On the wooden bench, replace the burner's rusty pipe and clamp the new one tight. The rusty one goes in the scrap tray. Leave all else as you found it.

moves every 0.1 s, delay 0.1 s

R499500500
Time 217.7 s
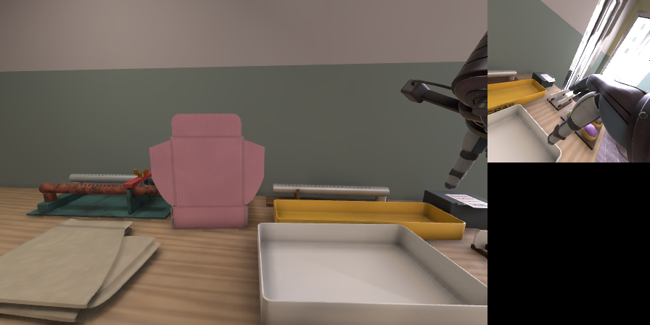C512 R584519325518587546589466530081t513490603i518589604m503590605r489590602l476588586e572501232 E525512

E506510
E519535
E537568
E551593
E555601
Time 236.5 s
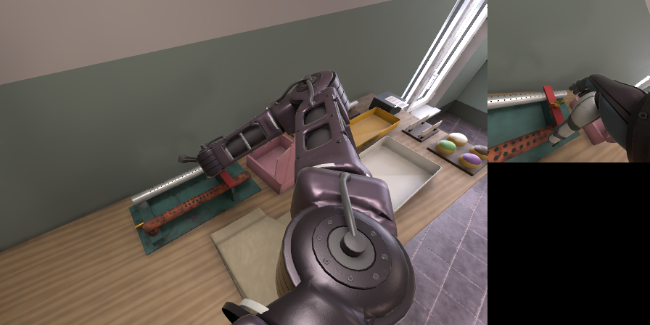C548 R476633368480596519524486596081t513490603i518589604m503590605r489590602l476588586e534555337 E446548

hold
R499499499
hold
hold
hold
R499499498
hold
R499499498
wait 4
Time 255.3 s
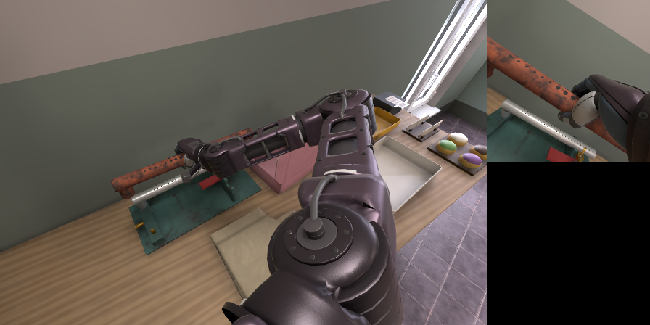C548 R455611356458588520449459576009t513524604i517549605m504543604r489543602l477552592e550558332 E446548

R500446498
R500450497
R500458498
R500469498
R499482498
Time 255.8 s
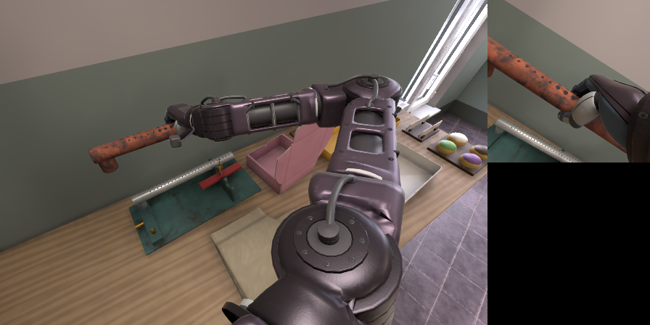C548 R455586356458588520449459576009t513524604i517549605m504543604r489543602l477552592e553552330 E446548

hold
hold
hold
hold
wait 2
R501498497
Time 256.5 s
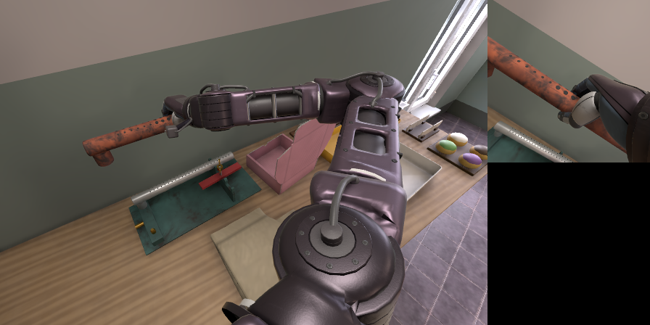C548 R455584356458588520449459576009t513524604i517549605m504543604r489543602l477552592e553552330 E446548

Rt500517495i500487496m500498499l501499500
hold
R500498498
hold
hold
hold
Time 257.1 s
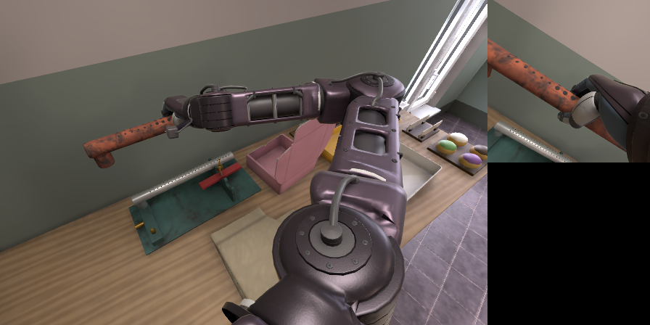C548 R455584356458588520449459576010t513524604i519549606m504543604r489543602l477552592e553552330 E446548

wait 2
B499498500
B497494500
B494489501
B492485501
B490481501
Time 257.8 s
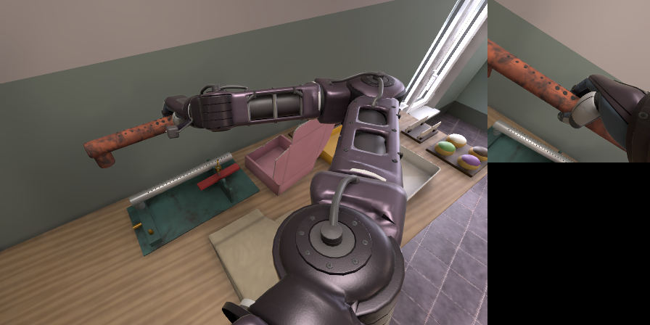C548 R455584356458588520449459576010t513524604i519549606m504543604r489543602l477552592e554552330 E446548

B488477501
B487473502
B485470502
B483467502
B481463502
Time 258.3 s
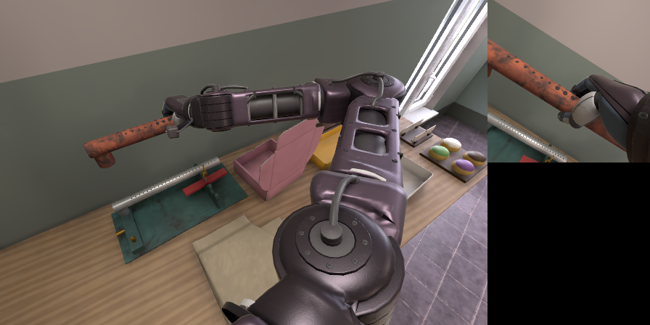C548 R455584356458588520449459576010t513524604i519549606m504543604r489543602l477552592e554552330 E446548

B479460502
B477456502
B476454502
B475452502
B474449503
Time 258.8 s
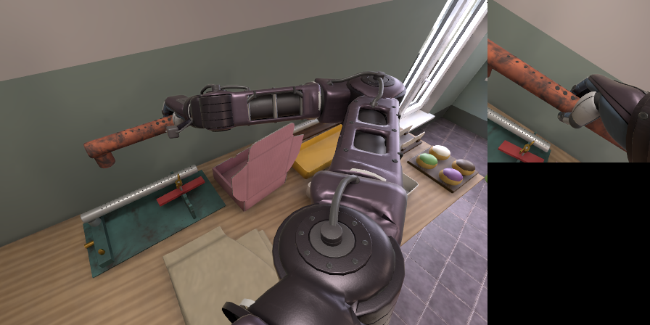C548 R455584356458588520449459576010t513524604i519549606m504543604r489543602l477552592e554552330 E446548

B473447503
Rt502518495i498487495r501498500l501498499 B472445503
B471444503
B470442503
B469441503
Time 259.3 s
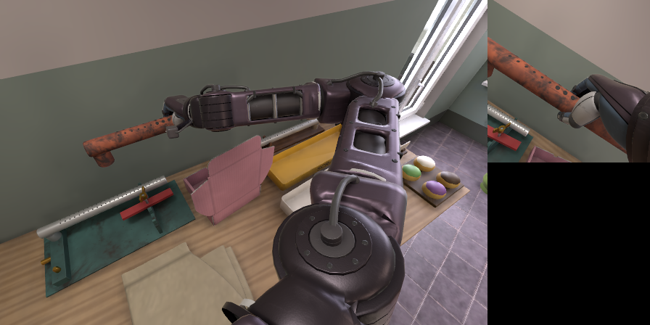C548 R455584356458588520449459576010t514524604i517549605m504543603r490543602l477551591e554552330 E446548

B469440503
B469440504
B469439504
B469439503
B469440503
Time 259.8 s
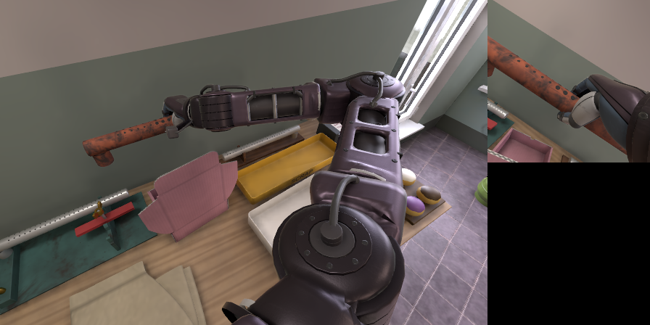C548 R455584356458588520449459576010t514524604i517549605m504543603r490543602l477551591e553552330 E446548

B469440503
B470442503
Rt500518495i500487495r500497499l500501500 B471443503
B472445503
R499498498500500499500 B472446503
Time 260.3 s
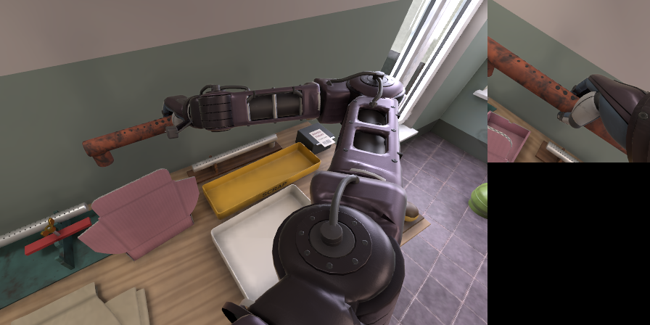C548 R455584356457588520449459576010t514523604i518548605m504543603r489543603l477552591e553552330 E446548

B473447503
B474449503
B476453503
B477456502
B479459502
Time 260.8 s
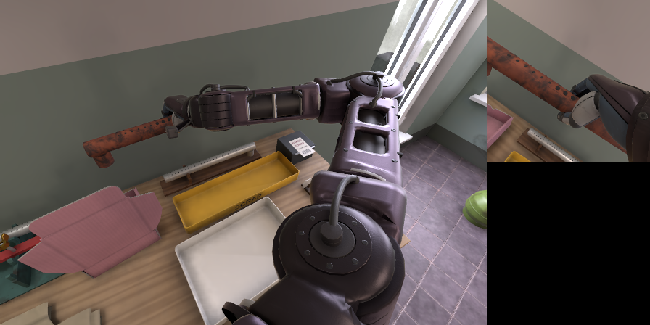C548 R455584356458589519449459576010t513523604i519548605m504543603r489543603l477552591e553552330 E446548

B480461502
B482465502
B484469502
B486472502
R498498497 B487475501
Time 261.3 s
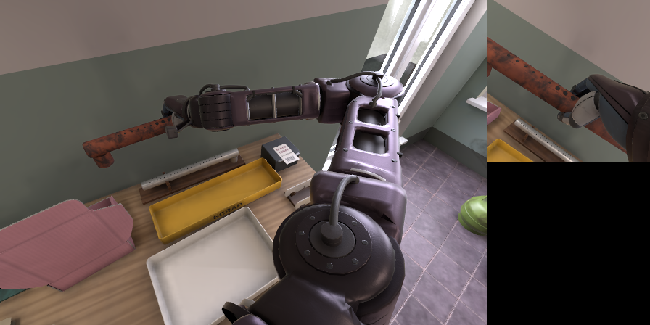C548 R455584356458589519449459576010t513523604i519548605m504543603r489543603l477552591e553552330 E446548

B489480501
B491484501
B494487501
B496491500
hold
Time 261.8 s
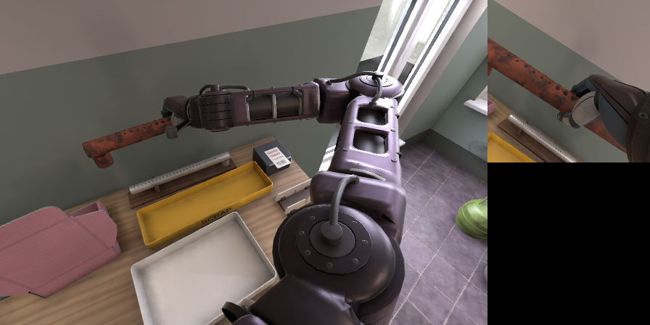C548 R455584355458589519449459576010t513523604i519548605m504543603r489543603l477552591e553552330 E446548

hold
hold
hold
Rt501518495m499500500r501496498
hold
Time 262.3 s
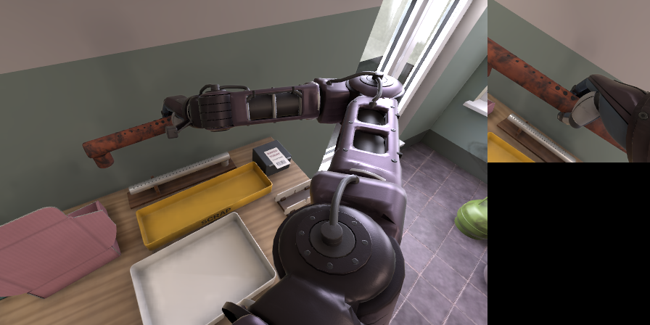C548 R455584356458589520449459576010t514523604i519548605m504543604r489543603l477552591e554552331 E446548

hold
hold
hold
hold
hold
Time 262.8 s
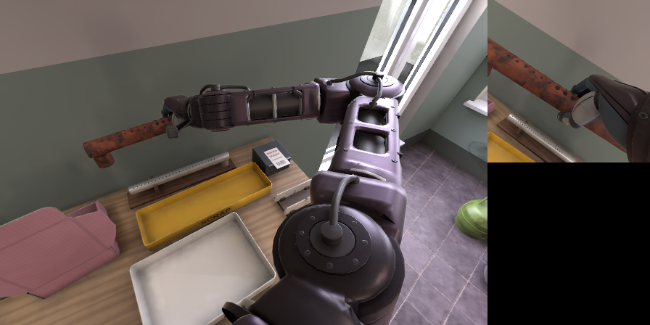C548 R455584356458589519449459576010t514523604i519548605m503543604r490542602l477552591e553552330 E446548

hold
R501502498e502504499
R500509498e502510499
R500516498e501516499
R500521498e501519499
R500521498e501519499
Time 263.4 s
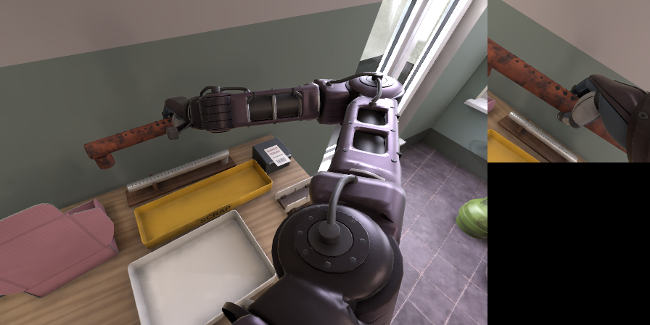C548 R455586356458589519449459576010t514523604i519548605m503543604r490542602l477552591e553553330 E446548

R500517498e501517499
R500513498e502515499
R500513498e502515499
R501513498e502515500
R501515498e502516499
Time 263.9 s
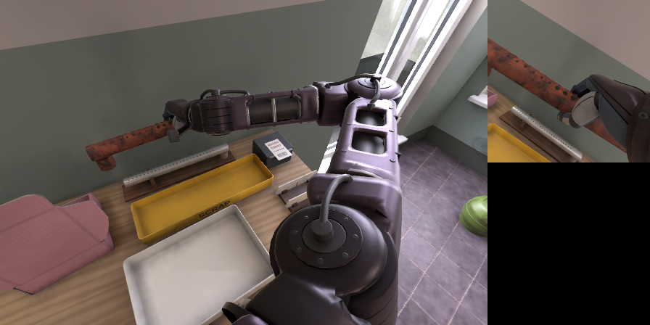C548 R455586356458589519449459576010t514523604i519548605m503543604r490542602l477552591e553553330 E446548

R500514498e502516499
R500513497e501515500
R500512498e502515500
R500514498e502516499
R500515498e502516499
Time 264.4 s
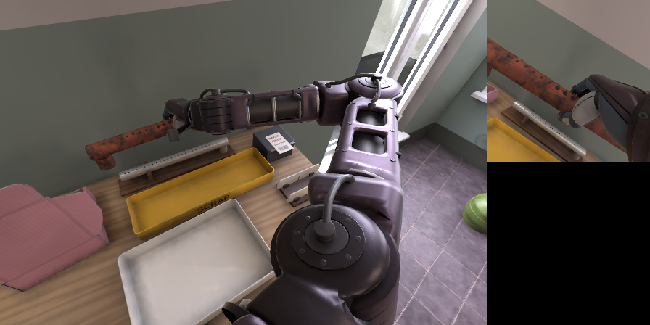C548 R455586356458589519449459576010t514523604i519548605m503543604r490542602l477552591e553552330 E446548

R500513498e502515500
R500513498e502515499
R501511498e502515500
R501506498e502512499
R500499498
